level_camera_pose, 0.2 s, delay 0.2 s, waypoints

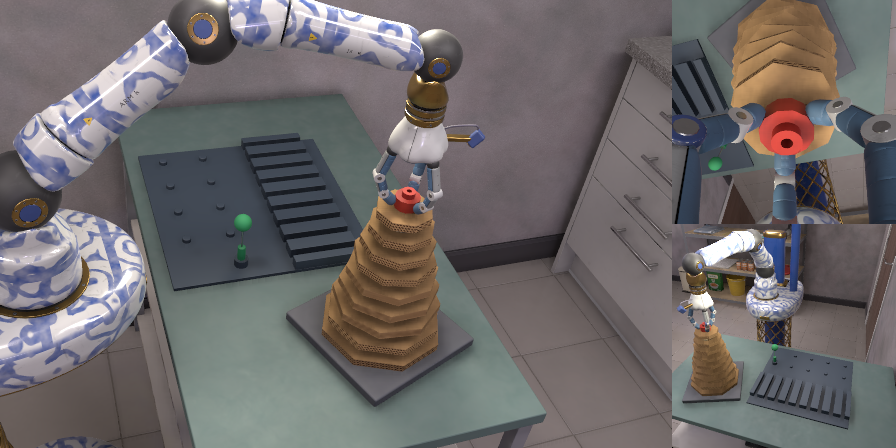R 203 769 1023, 1 100 0, -40 0 -92, 36, tips 0 -24 146, 24 13 146, -21 13 147. Base. Camera 1091, 7 63 77, 99 -11 0
R551692506501600500460500408036t500500500i500500500m500500500 B500500500

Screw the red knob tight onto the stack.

R551692506500600500441501419021t500510496i482495493m514489493 B500499500
